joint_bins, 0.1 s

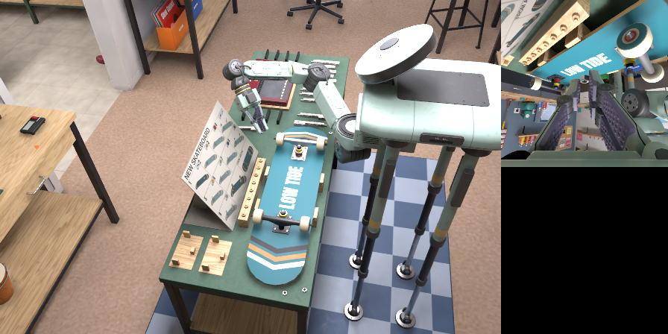R joints 65 100 -70 96 -28 111 93, 576 -20 205, -51 51 -69, -68 -74 -4, 12. Torso joints 600. Base. Camera 241 1228 1346, 21 -66 -72, -97 -23 -7

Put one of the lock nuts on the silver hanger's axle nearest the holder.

129 131 126 127 129 128 87 1 128 128 128 128
